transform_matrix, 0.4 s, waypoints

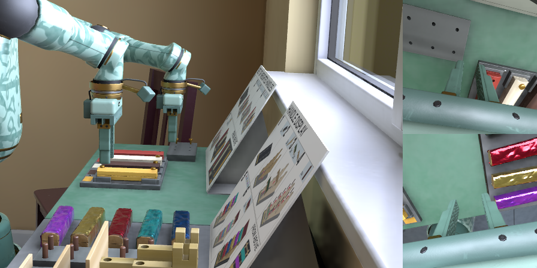R 338 -328 127, 0 0 -100, -23 -97 0, 39. L 548 89 73, 0 0 -100, -24 -97 1, 22. Camera 235 -1672 460, 21 95 -21, 98 -21 4
right matrix: 0.972 -0.233 0.003 0.338 -0.233 -0.972 0.000 -0.328 0.003 0.000 -1.000 0.127; gripper: 0.039
left matrix: 0.972 -0.236 -0.003 0.548 -0.236 -0.972 -0.005 0.089 -0.002 0.005 -1.000 0.073; gripper: 0.022

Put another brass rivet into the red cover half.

right matrix: 0.972 -0.233 0.002 0.339 -0.233 -0.972 -0.001 -0.328 0.002 0.000 -1.000 0.126
left matrix: 0.974 -0.227 -0.002 0.620 -0.227 -0.974 0.006 0.214 -0.004 -0.006 -1.000 0.069
